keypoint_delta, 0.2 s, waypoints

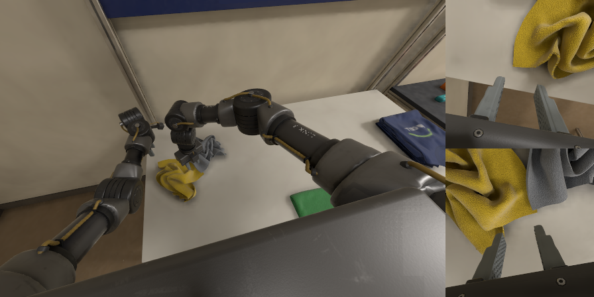R -138 646 375, 0 100 0, 73 0 69, 40. L -348 646 453, 0 100 0, 22 0 -98, 41. Base. Head -14 54. Camera 1603, 0 81 58, 100 0 0

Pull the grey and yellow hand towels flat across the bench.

R500505500 L500505500 B500500500 E500500
